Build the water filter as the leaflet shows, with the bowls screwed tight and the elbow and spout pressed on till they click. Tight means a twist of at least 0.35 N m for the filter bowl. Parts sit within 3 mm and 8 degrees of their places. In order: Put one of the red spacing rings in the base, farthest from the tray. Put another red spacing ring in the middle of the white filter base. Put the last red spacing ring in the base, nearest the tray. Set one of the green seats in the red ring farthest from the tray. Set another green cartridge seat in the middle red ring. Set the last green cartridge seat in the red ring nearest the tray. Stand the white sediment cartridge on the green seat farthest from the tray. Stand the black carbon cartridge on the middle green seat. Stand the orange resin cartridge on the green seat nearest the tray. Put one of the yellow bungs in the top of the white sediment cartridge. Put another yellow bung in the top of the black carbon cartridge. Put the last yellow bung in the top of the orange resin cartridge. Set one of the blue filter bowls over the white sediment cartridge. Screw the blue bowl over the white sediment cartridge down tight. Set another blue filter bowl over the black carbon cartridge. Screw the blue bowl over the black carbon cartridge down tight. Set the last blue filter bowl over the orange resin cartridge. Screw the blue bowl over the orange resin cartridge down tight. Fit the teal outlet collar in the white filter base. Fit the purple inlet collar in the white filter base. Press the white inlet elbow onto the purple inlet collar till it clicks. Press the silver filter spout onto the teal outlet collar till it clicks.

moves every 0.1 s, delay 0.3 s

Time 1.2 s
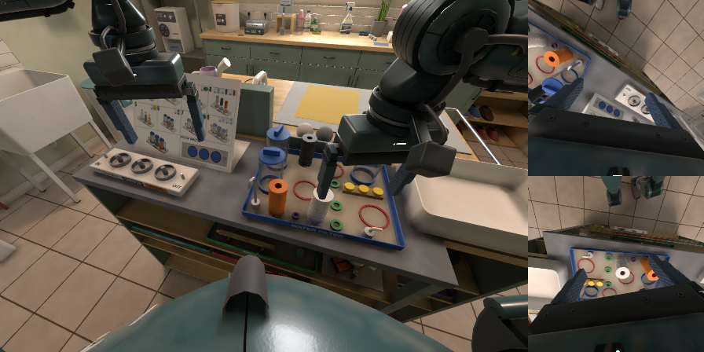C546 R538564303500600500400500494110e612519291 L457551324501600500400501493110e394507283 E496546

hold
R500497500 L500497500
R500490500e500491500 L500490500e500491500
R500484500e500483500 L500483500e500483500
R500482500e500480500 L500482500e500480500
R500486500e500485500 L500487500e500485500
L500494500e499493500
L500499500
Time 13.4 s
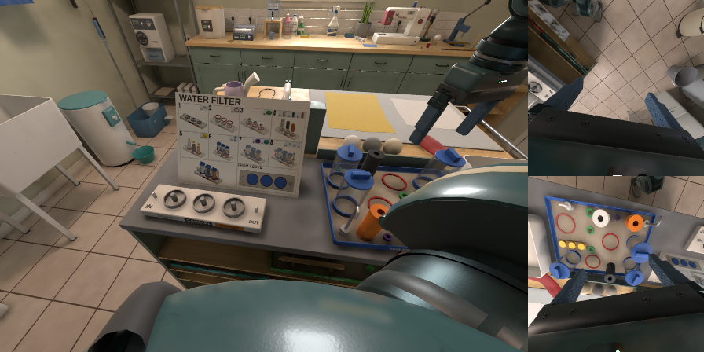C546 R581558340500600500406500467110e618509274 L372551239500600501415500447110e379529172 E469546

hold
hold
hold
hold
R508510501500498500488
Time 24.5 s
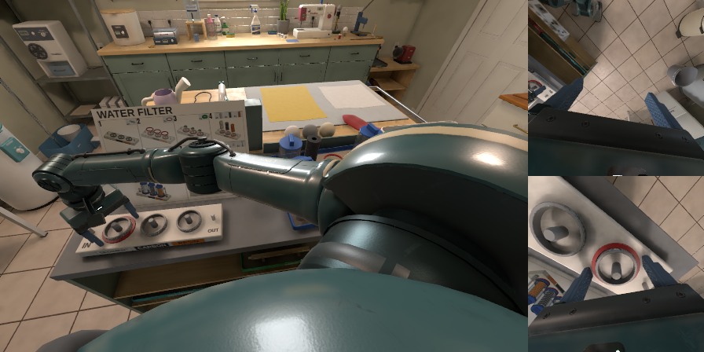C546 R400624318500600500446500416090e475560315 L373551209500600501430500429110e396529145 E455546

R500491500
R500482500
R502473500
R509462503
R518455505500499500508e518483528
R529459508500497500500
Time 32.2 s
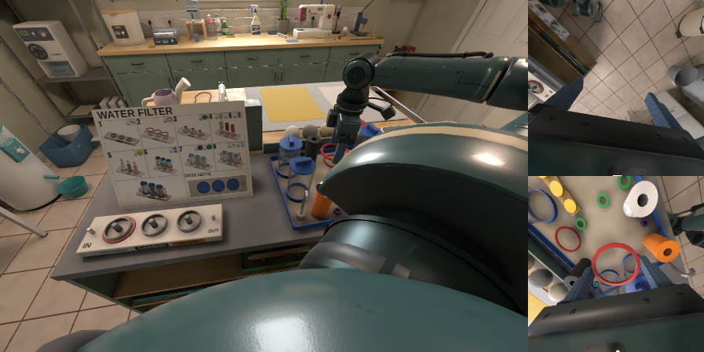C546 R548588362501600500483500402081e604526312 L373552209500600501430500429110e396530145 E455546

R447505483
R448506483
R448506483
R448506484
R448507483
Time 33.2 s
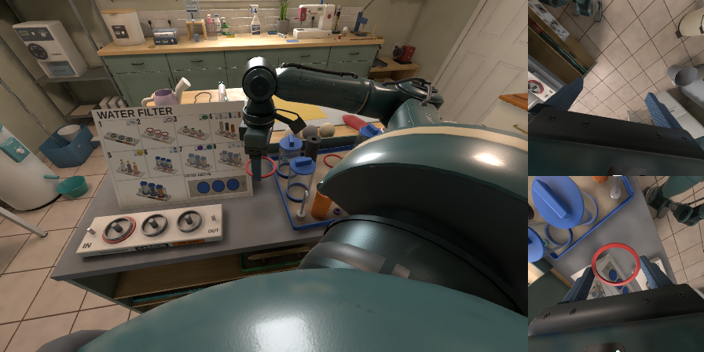C546 R495590344500600500483500402081e572546343 L373552209500600501430500429110e396530145 E455546

R448506484
R448506483
R449506483e449497499
R448506484e450493496
R449506485e450497491
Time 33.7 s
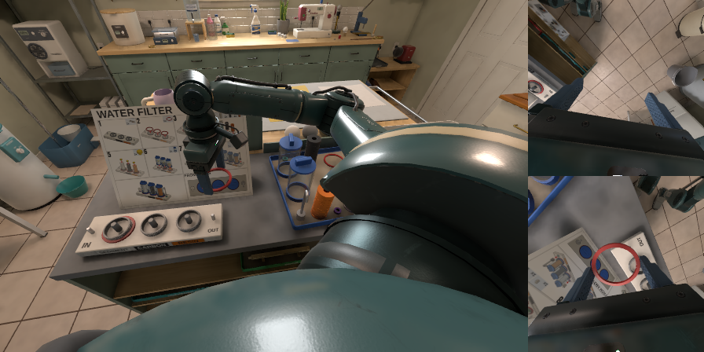C546 R467592335501600500483500402081e541553350 L373551209500600501430500429110e396529145 E455546

R449509484e452502487
R451516485
R455524486
R463535489
R473543493
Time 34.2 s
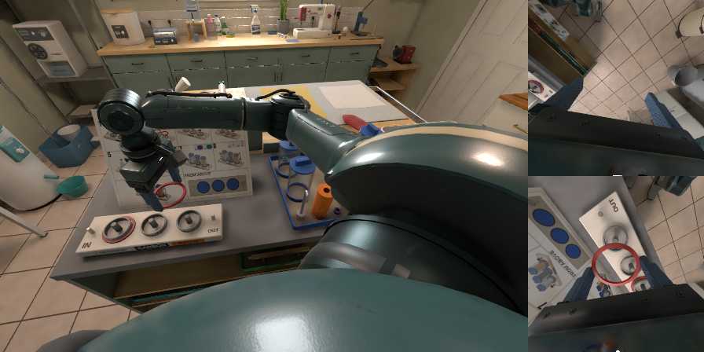C546 R439597326501600500483500402081e512553347 L373551209500600501430500429110e396529145 E455546

R485541497
R494532499
R499518500
hold
R501501501
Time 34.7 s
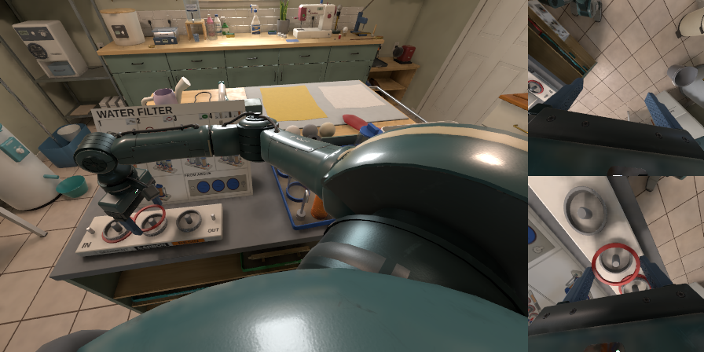C546 R424616321501600500483500401081e497560337 L373551209500600501430500429110e396529145 E455546

hold
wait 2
R500502500
R499504501
R499506501
R500507500
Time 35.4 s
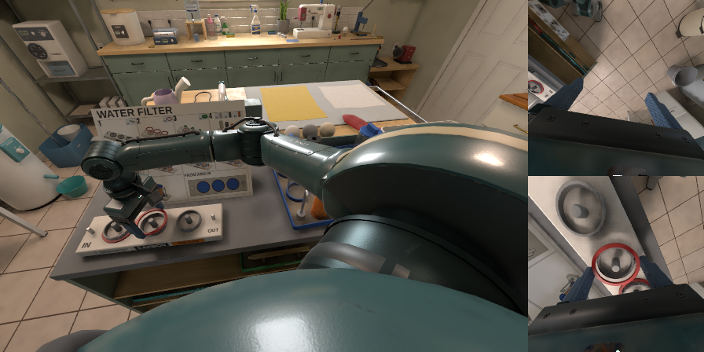C546 R424619321500600500483500401081e497562336 L373551209500600501430500429110e396529145 E455546

R500510500500500501500
R500511500
R500507500
R500502500
hold
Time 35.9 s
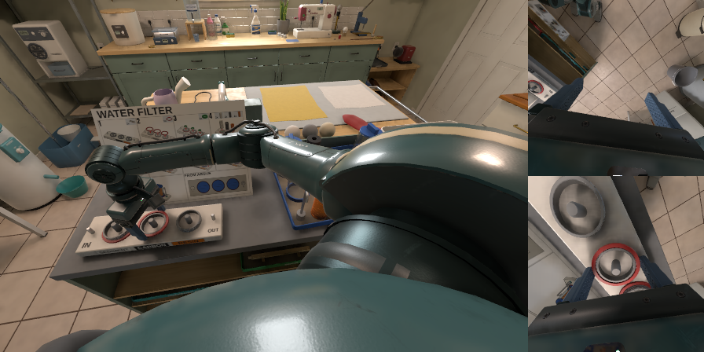C546 R423623321500600499483499402081e498565336 L373551209500600501430500429110e396529145 E455546

hold
R500500500500500500510
R500500500500500500509
hold
hold
R500498500
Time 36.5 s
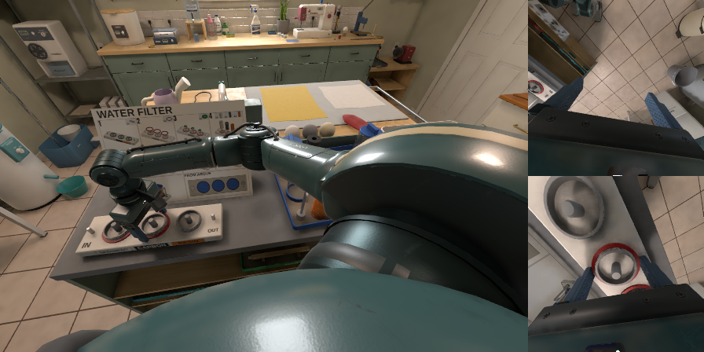C546 R423624321499600500483500401084e498565336 L373551209500600501430500429110e396529145 E455546

R500495500
R500487500
R501477500e499487505
R503466501e500482507
R507456503e506479510
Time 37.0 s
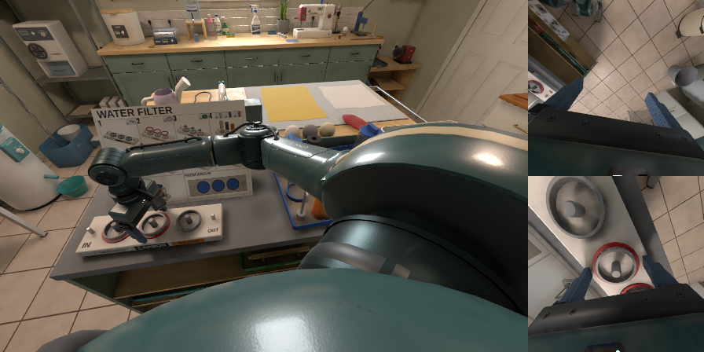C546 R424622321499600500483499401090e498565336 L373551209500600501430500429110e396529145 E455546

R516453508499501500508
R527458513
R535468518500502499500
R542478522500502499500
R546487524500502500500
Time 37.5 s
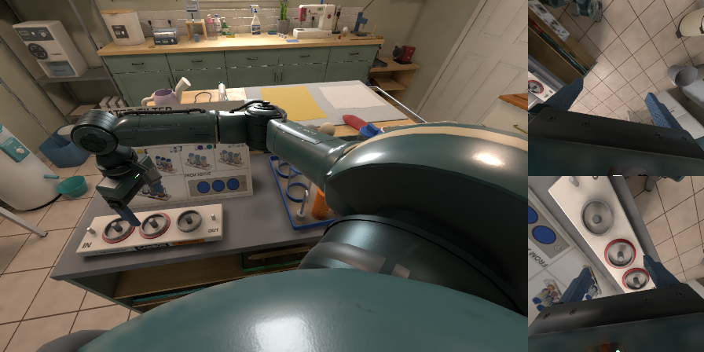C546 R429602324499600499482499402097e501556341 L373551209500600501430501429110e396529145 E455546

R548494524500503500500
R548497524499503499500
R548497524499502499500
R548496525500502499500e550493503
R548496525500503499500e550489500
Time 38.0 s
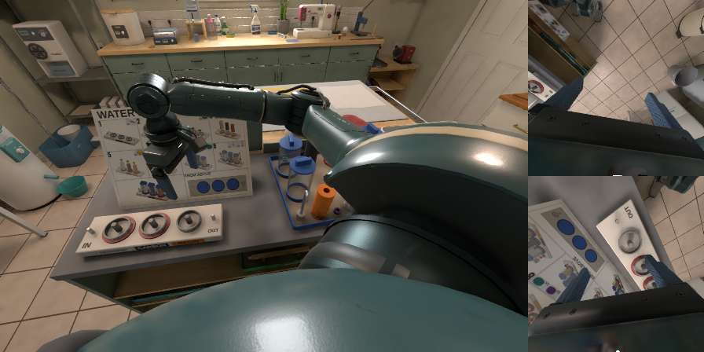C546 R452593336499600500477500403098e523552349 L373551209500600501430501429110e396530145 E455546

R548496524500503500500e549490496
R548496524500502500500
R548496525500502500500
R548497525500503500500
R547496525
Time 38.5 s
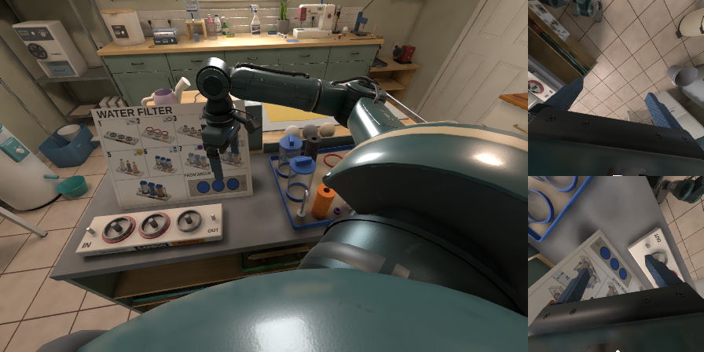C546 R478590349499600500473499404098e550548350 L373551209500600501430501429110e396529145 E455546

R548496525500502499500
R548496524500503499500
R548496525501503500500
R548496525500503500500
R548496525500503500500
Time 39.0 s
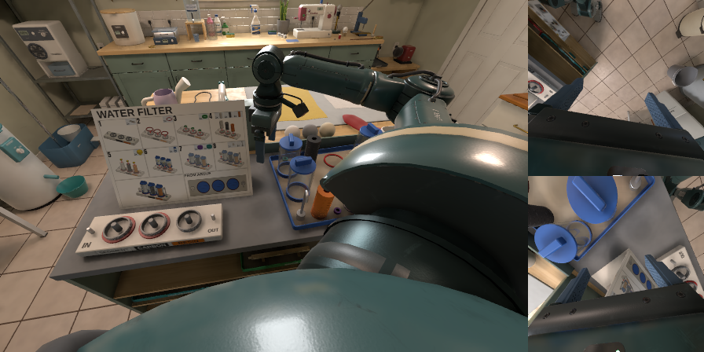C546 R504588363500600499469499405098e574543343 L373551209500600501430501429110e396529145 E455546

R547496524
R548496524501502499500
R548496525501503499500
R548496526500503500500
R548498525500503500500
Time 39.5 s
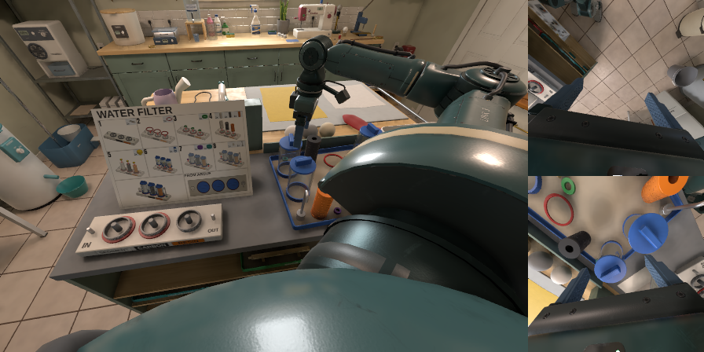C546 R530586377500600499465499406098e589537332 L373551209500600501430501429110e396529145 E455546

R548501524
R546509523501502500500
R541521522501503500500
R532534517
R520545512501501499500
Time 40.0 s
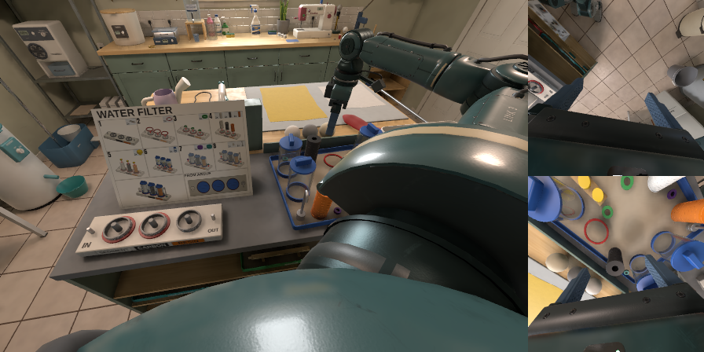C546 R557585390499600499461499408098e595533326 L373551209500600501430501429110e396529145 E455546

R510551507
R504554503
R501549501
R500538500
R499525500
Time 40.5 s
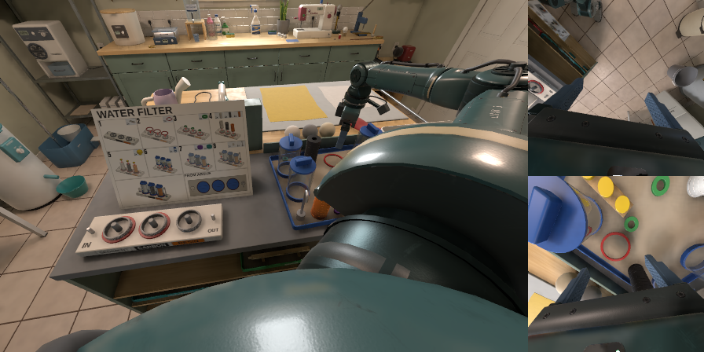C546 R569607397500600500458500409098e594534327 L373551209500600501430501429110e396529145 E455546

hold
R500502500
hold
hold
R500505499499501499500
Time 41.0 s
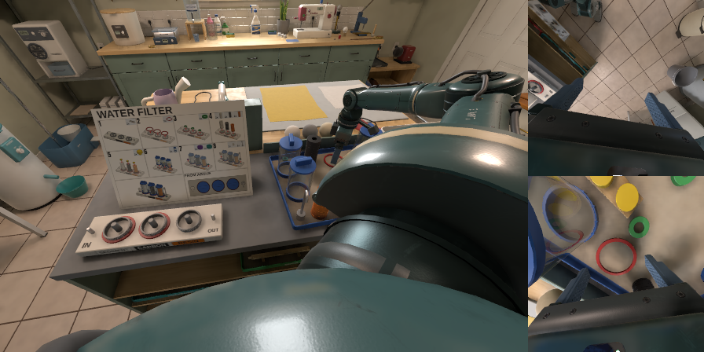C546 R569622397500600500458500409098e591538331 L373551209500600501430501429110e396529145 E455546

R500511499
R500517500499500499500
R500519500
R500514500
R500507500
hold
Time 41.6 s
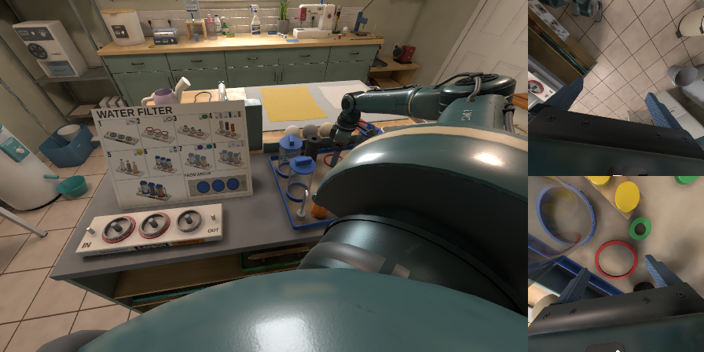C546 R569626397501600499458499409098e589540332 L373551209500600501430500429110e396529145 E455546

hold
R500500500500500500496
hold
R500500500500500500496
hold
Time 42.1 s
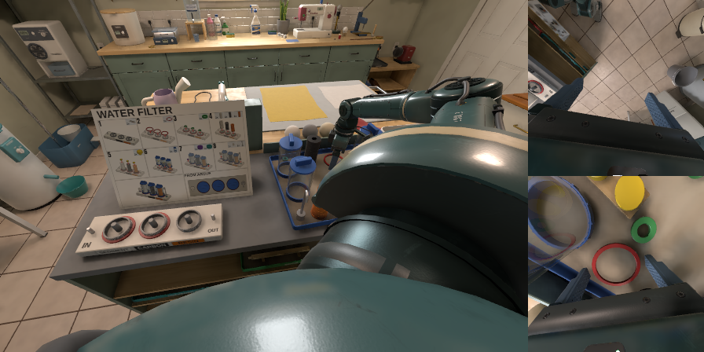C546 R569630397501600499458499409098e588541333 L373551209500600501430500429110e396529145 E455546

R500500500500500500496
hold
R500500500500500500496
hold
R500500500500500500496
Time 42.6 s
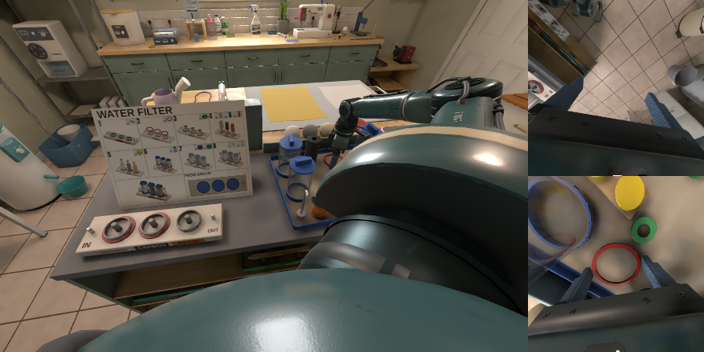C546 R569630397501600499458499409087e588541333 L373551209500600501430500429110e396529145 E455546

hold
R500500500500500500496
hold
R500499500500500500496
R500499500500500500505
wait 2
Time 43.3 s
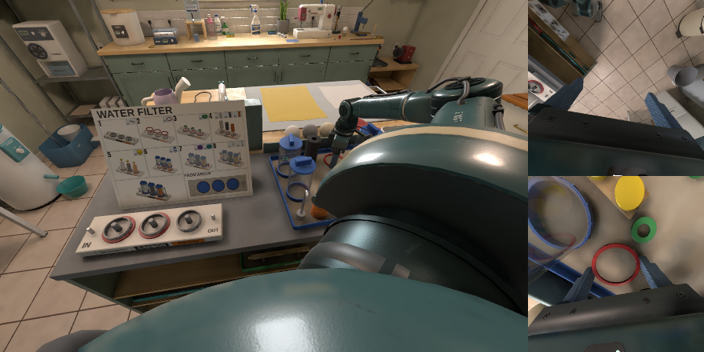C546 R569630397501600499458499409080e588541333 L373551209500600501430500429110e396529145 E455546

R500488500
R500474500
R500461499
R500452499
R499448499
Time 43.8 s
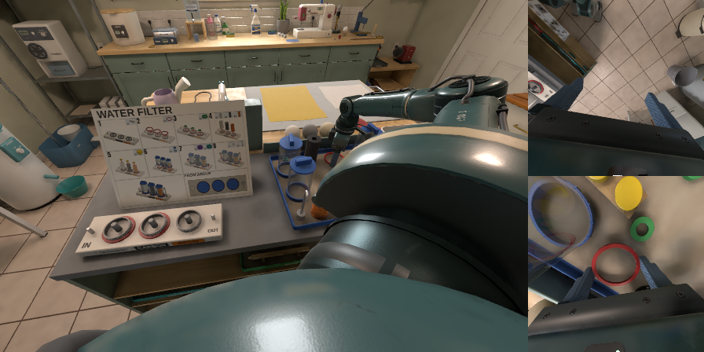C546 R569626397501600499458500409080e589540332 L373551209500600501430500429110e396529145 E455546

R496449497e508496492 Le499500500
R489450493499500500500
R482455488
R471466482
R462477477
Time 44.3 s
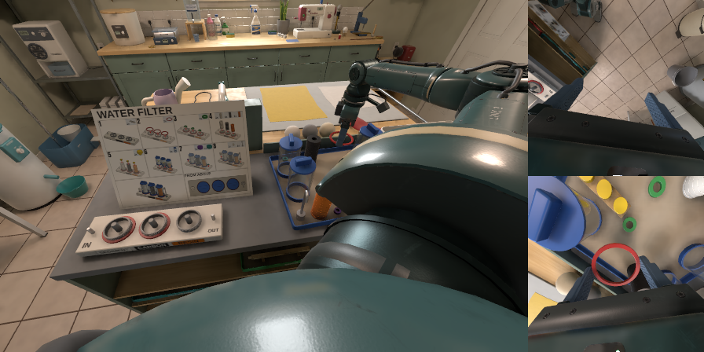C546 R568600396501600499458500409080e594535327 L373551209500600501430500429110e396530145 E455546

R457489475
R455497474
R454501473
R454502473
R454503473
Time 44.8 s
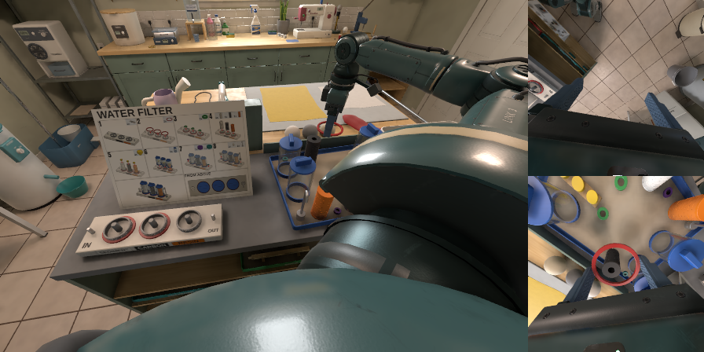C546 R547586384502600500457500409080e595534326 L373551209500600501430500429110e396530145 E455546

R454503473
R454503473
R454503473
R454503473
R455502474
